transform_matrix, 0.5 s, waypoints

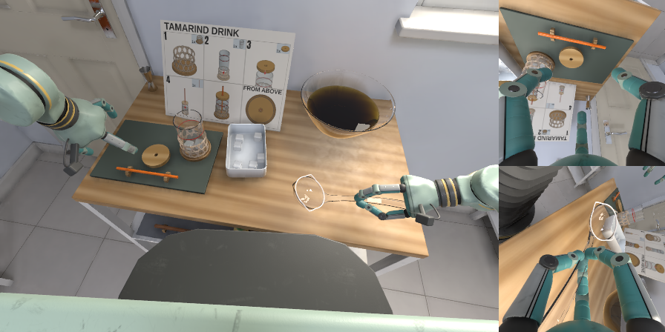R 372 -260 90, 10 85 -51, 89 15 43, 0, tips 0 -5 145, 12 7 145, -5 4 145. L 450 345 199, 42 4 -90, -53 82 -22, 100, tips 0 58 147, 50 -29 147, -50 -29 147. Base. Head 3 56. Camera 96 3 629, 56 3 -83, 5 -100 0
right matrix: -0.442 0.891 0.100 0.372 0.500 0.152 0.852 -0.260 0.745 0.427 -0.513 0.090; gripper: 0.000; thumb: 0.000 -0.005 0.145; index: 0.012 0.007 0.145; middle: -0.005 0.004 0.145
left matrix: -0.731 -0.534 0.424 0.450 -0.575 0.817 0.037 0.345 -0.366 -0.217 -0.905 0.199; gripper: 0.100; thumb: 0.000 0.058 0.147; index: 0.050 -0.029 0.147; middle: -0.050 -0.029 0.147
base: 0.000 0.000 0.000
head: 0.049 0.972

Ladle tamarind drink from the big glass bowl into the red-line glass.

right matrix: -0.424 0.901 0.093 0.380 0.635 0.223 0.739 -0.260 0.645 0.373 -0.667 0.173; gripper: 0.039; thumb: 0.000 0.023 0.123; index: -0.023 -0.013 0.113; middle: 0.029 -0.016 0.110
left matrix: -0.731 -0.534 0.424 0.450 -0.576 0.817 0.036 0.345 -0.366 -0.218 -0.905 0.199; middle: -0.051 -0.029 0.147
base: 0.000 0.000 0.001
